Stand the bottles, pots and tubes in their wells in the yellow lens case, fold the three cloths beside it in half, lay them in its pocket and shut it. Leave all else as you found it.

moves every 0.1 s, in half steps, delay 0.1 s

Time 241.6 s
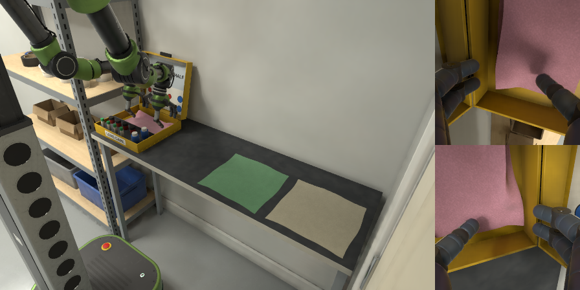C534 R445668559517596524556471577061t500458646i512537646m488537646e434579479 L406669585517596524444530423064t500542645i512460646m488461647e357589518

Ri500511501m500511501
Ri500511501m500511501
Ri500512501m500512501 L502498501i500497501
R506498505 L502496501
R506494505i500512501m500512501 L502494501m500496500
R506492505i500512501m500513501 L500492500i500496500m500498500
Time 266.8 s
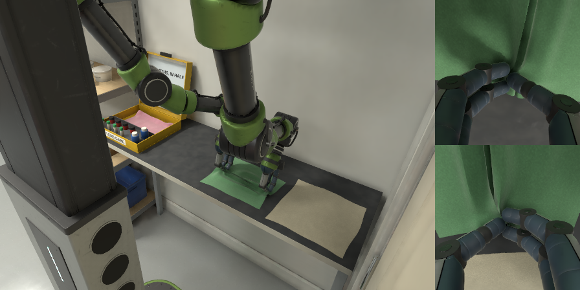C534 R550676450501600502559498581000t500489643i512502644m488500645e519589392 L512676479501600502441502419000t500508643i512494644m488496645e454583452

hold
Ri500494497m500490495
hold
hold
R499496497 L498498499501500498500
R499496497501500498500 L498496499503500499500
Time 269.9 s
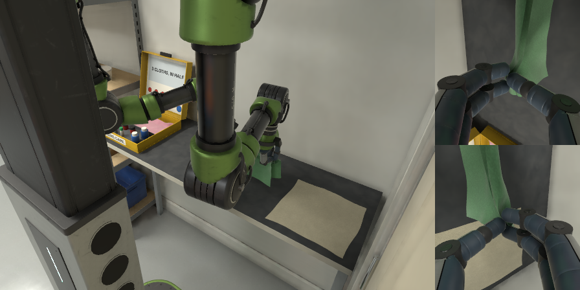C534 R550641450531585542550448569000t500489643i512502644m488500645e503595362 L511642477531585542450552431000t500508643i512494644m488496645e424595432

R497482497 L495484496i500507497
L497490497
hold
hold
hold
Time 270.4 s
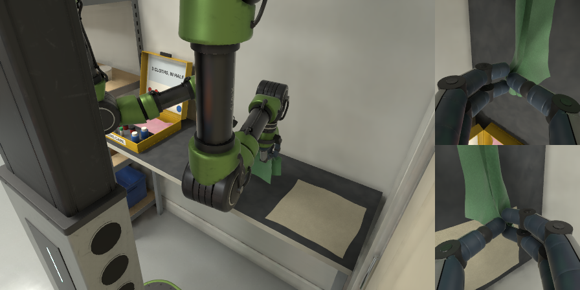C534 R549639450532584544549446568000t500489643i512502644m488500645e502595361 L510639477532584544451554432000t500508643i512494644m488496645e422595431

hold
hold
hold
hold
hold
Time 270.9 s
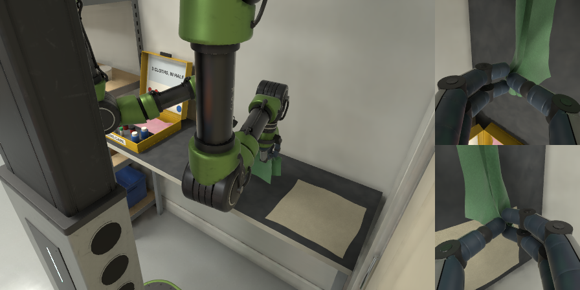C534 R549639449532584544549446568000t500489643i512502644m488500645e502595361 L510639477532584544451554432000t500508643i512494644m488496645e422595431

hold
hold
hold
hold
hold
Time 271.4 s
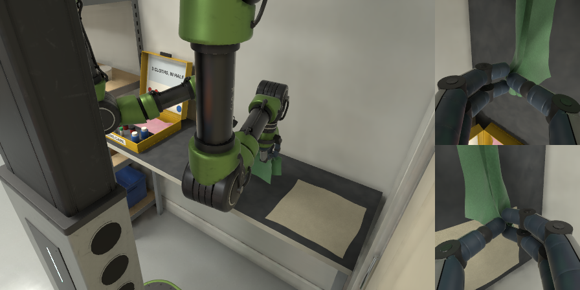C534 R549639449532584544549446568000t500489643i512502644m488500645e502595361 L510639477532584544451554432000t500508643i512494644m488496645e422595431

hold
R495500498 L495500498
R491500496501500498500 L490500498
R481502494 L481502494
R474502490 L471504491503500499500
R464506488503500499500 L459506488503500497500
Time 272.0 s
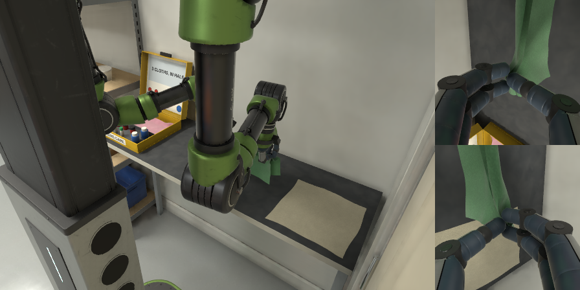C534 R548639449532584544549445568000t500489643i512502644m488500645e501595360 L509640476532584544451554432000t500508643i512494644m488496645e421595431

R454508486503500497500 L450508484
R444510483503500497500 L442510482503500497500
R438510483503500497500 L436512482503500497500
R435512479503500497500 L434514481503500497500
R435512479 L434512481503500497500
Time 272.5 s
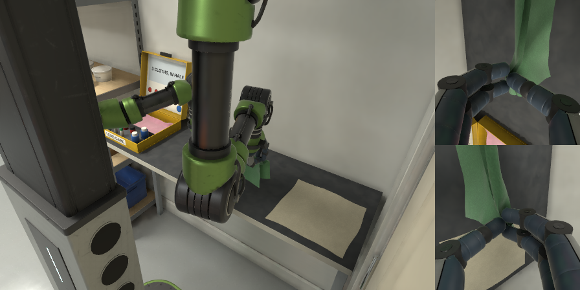C534 R538641446534582546548443567000t500489643i512502644m488500645e499594353 L498642473534582546452557433000t500508643i512494644m488496645e411595427

R437514480505500498500 L434514481505500498500
R438514481 L436514482505500498500
R441514480505500498500 L438516483505500498500
R441514480 L440516482503500497500
R443516481503498497500 L442518482503500497500
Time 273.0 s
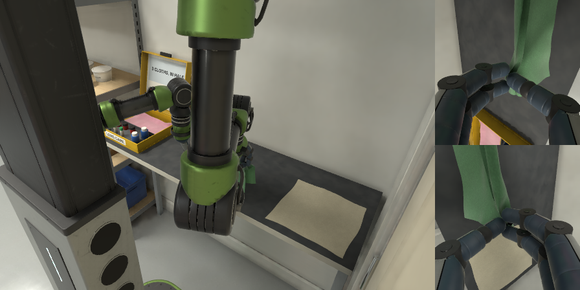C534 R525644443535580548547441565000t500489643i512502644m488500645e499593343 L486645470535580548453560435000t500508643i512494644m488496645e397593421

R445516481503498497500 L442518482503500497500
R447518480 L446518484503500497500
R451520482503500499500 L452520485503500497500
R459522484503500499500 L459524488
R465524486 L467526490
